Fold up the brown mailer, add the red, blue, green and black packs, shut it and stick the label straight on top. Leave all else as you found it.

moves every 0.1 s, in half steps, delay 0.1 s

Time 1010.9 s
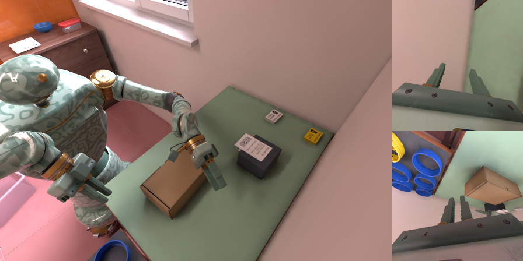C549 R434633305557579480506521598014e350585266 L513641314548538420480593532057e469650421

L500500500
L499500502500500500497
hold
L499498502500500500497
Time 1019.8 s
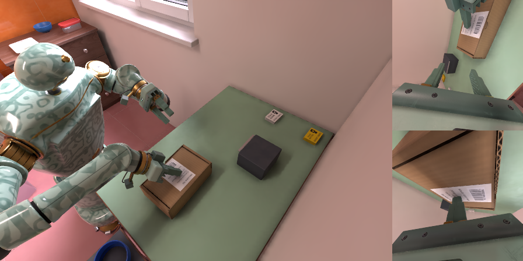C549 R479654334569571516447534578000e393607273 L471632377568550446461587531060e447666442

R499482502
R485476512
R458484533
R451504538
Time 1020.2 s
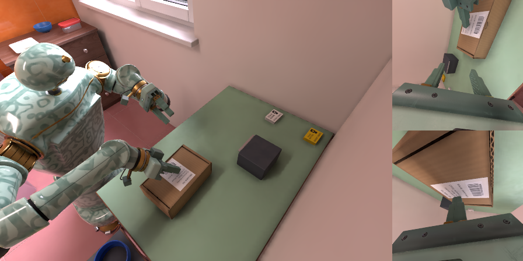C549 R476651337568571516447534578000e392605273 L471632377568550446461587531060e447666442

R472522523e502498501
R491528506
hold
hold
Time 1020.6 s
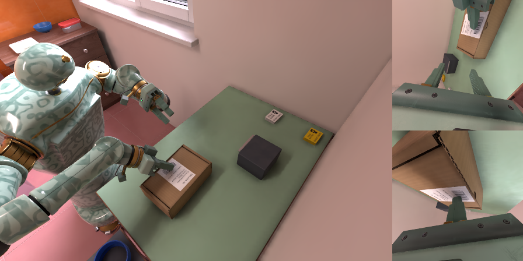C549 R472655340569571516447534578000e393605274 L471632377568550446461587531060e447666442

R497506501
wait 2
R497492501
R497470501
R493438500502500501518
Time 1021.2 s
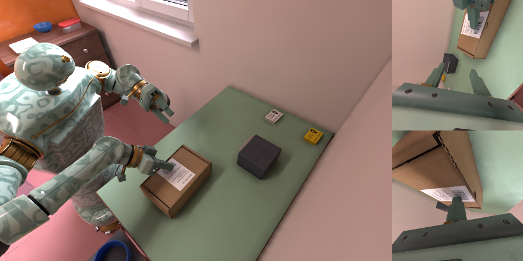C549 R472652340568571516447534578000e392604274 L471632377568550446461587531060e447666442

R480412497
R469404493500500500531
R459410491
R458424492500500500514e459466493
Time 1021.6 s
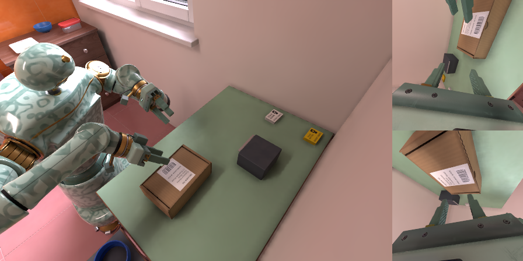C549 R466634339568571516447533578047e385597272 L471632377568550446461587531060e447666442

R465442495e465472495
R478464498
R491484499
hold
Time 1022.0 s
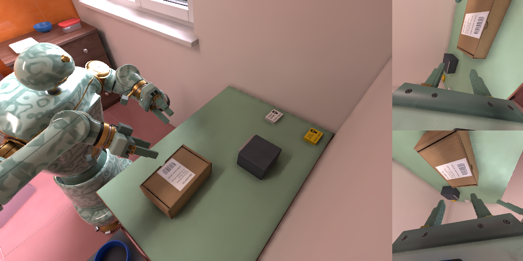C549 R461626338568571516447533578060e381593272 L471632377568550446461587531060e447666442

hold
hold
hold
hold
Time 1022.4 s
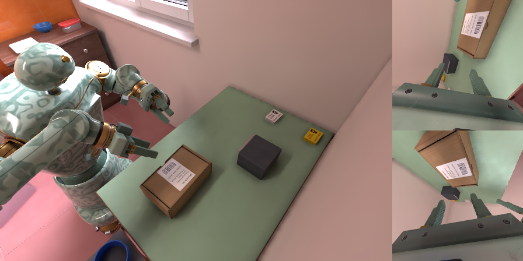C549 R461626338568571516447533578060e381593272 L471632377568550446461587531060e447666442

hold
hold
hold
hold
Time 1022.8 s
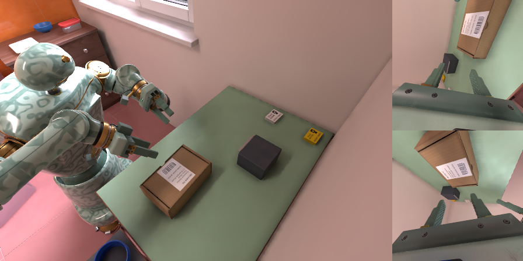C549 R461626338568571516447533578060e381593272 L471632377568550446461587531060e447666442

done
